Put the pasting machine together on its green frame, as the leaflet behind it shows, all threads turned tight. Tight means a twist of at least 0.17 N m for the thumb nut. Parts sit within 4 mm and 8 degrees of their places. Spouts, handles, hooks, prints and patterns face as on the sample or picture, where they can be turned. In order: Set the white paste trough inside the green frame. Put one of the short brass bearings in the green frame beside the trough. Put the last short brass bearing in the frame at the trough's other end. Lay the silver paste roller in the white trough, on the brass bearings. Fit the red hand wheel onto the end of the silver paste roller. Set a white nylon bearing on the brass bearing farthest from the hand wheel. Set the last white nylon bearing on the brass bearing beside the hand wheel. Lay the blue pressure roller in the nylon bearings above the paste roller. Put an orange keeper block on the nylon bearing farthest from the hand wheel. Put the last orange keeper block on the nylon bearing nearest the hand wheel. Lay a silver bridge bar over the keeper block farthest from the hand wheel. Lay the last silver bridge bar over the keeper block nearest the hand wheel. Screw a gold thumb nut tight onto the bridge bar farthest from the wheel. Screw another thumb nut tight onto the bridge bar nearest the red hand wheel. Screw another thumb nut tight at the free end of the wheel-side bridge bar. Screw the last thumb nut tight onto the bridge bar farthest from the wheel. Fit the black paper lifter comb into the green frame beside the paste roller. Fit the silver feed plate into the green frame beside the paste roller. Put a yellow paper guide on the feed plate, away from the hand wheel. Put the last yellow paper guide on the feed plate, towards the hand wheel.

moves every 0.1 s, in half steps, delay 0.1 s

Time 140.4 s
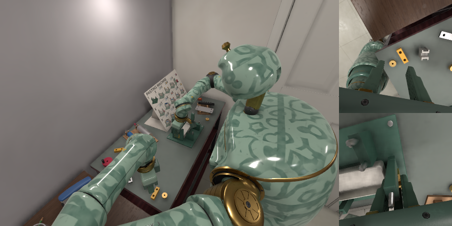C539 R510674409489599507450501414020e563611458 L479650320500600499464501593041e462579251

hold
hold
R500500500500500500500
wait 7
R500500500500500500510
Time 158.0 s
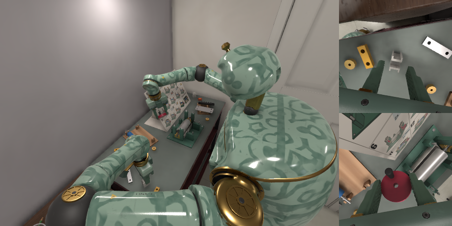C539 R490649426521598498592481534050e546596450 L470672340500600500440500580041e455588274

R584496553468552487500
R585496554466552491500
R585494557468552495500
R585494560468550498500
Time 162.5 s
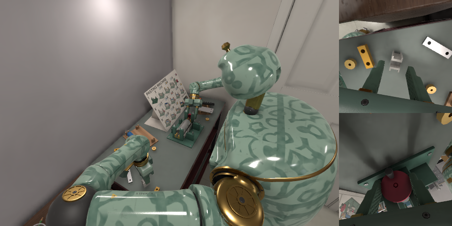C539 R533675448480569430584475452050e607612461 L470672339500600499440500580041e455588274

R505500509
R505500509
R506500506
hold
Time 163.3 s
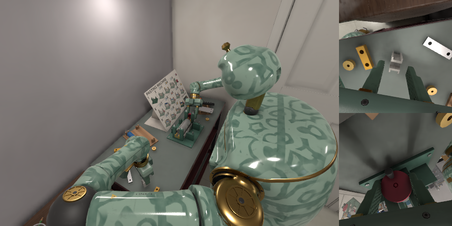C539 R534675449479568430583475451050e607612461 L470674340500600499440500580041e455589275

R499500496500500500510 L501528499501498499471
L501514499
L501504499500500500500
hold
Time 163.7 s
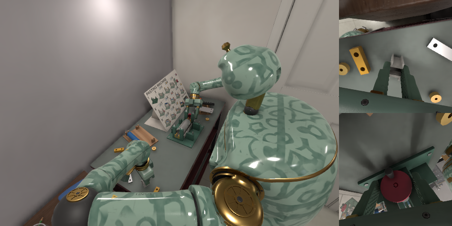C539 R533675448479568430583475451060e607612461 L470679340501600500439500580020e454593276

R500496503 L500498500
R505484514 L501480501500504500500
R511470528500494500500 L505460509500508500500
R519466537503478500500 L519444529500516500500
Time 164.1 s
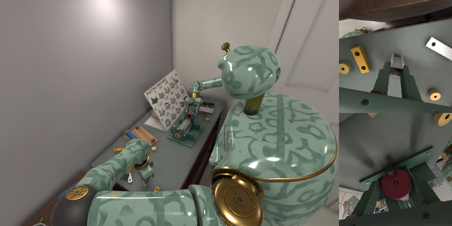C539 R534673451479568430584475451060e607612461 L470676340501600500441501581020e454592276

R523470539506460500500 L529440550500524500500
R527476543507446499500 L537446567500532500500
R532480544508440500481 L542454576500536500500
R533484543507438502500 L545464576500536500500
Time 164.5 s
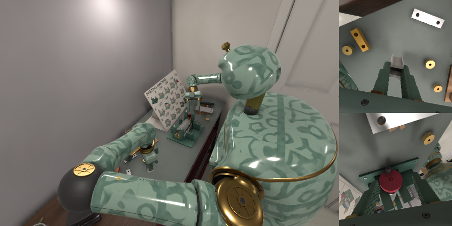C539 R539667460501571430595477478060e601611462 L477665352500600499458501591020e455585285

R535488542507436502500 L545468573500536500500
R532490542508436503500 L543472570500536500500
R532492542510436504500 L540474570501536499500e520506567
R532494542507436504500 L540474567501536499500
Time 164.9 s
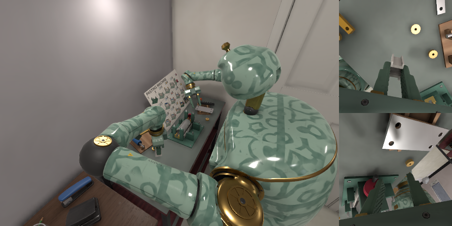C539 R546665469529575441596480522041e590608463 L486658368500600498484502599020e459582302

R529496542507436504500 L540474567503536500500
R526496544506438506500 L541474569501536501500
R523496544504438507500 L541474569500536500500
R520496544504438507500 L542472573500536500500
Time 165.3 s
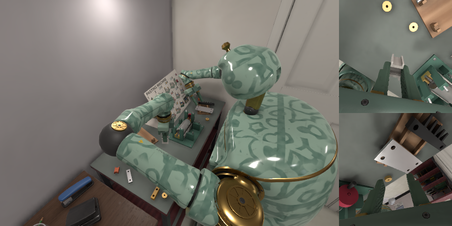C539 R552664478548579463577482562041e586602464 L495653383500600498511502599020e465582316

R518496541504438507500 L544474574501536501500
R516496543503438509500 L548476579503536500500
R513496543500438508500 L548484579503534500500
R509496544500438508500 L540500567501526501500
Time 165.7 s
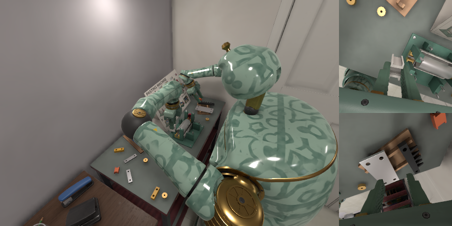C539 R556664488554583489542485590041e588599464 L505648400500600499538501593020e476583331

R508496543497440508500 L530516551501518501500
R505494543497440508500 L516524529503512500500
R503494541497438508500 L505526511503508500500
R501494541496438507500 L500518503
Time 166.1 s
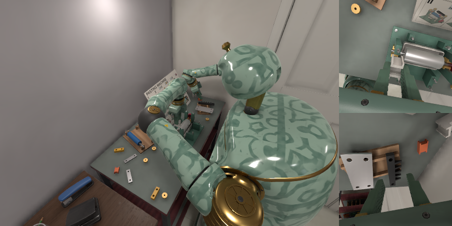C539 R557663497548587512498488599041e594597464 L510651409500600499550501587020e485588341

R498496541494440506500 L500506500500500500500
R496496542494440506500
R496496542494438506500
R494496539493438504500
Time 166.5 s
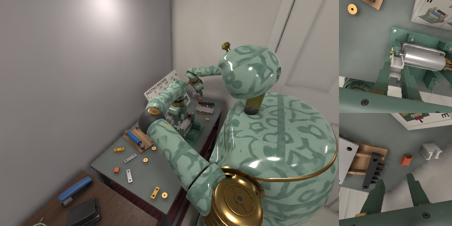C539 R556663506534590527454491588041e601597463 L510653410500600499550501586020e486590342

R492496541491440503500
R489494541493440501500
R489494541493438501500
R489496541492438500500
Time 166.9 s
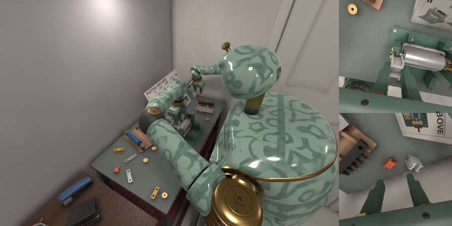C539 R554662515518592534419494559041e606598462 L510653409500600499550501586020e485590342

R488500542492438500500
R486504544493438498500
R488510542493440496500
R489522535493444496500
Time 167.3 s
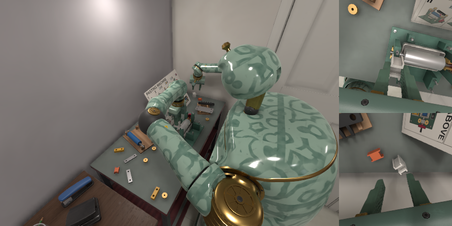C539 R552663525503594533401497517041e606599462 L510653409500600499550501586020e485590342

R492530527496452496500
R497530514499466499500
R499524504499478499500
R500514500
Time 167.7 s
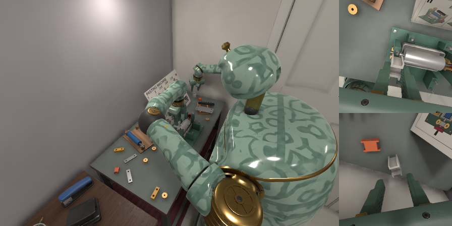C539 R550669530495595530401499486041e602600463 L510653409500600499550501586020e485590342

hold
R501500499500500500500
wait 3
L504500496500502500500
L507500496
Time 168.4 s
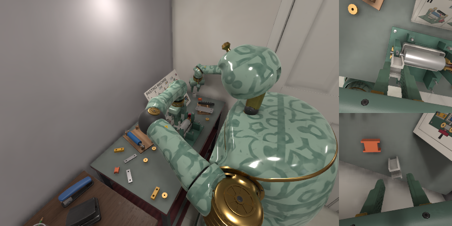C539 R550670530494595529401499483041e601601463 L510653409500600499550501586020e485590342

L506502497
L501508499
L500514497
L499520499
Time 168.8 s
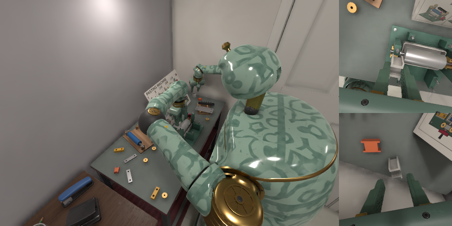C539 R550670530494595529401499483041e601601463 L511654409500600499551501586020e485590342

L500530500
L503542500
L501548499
L500548500
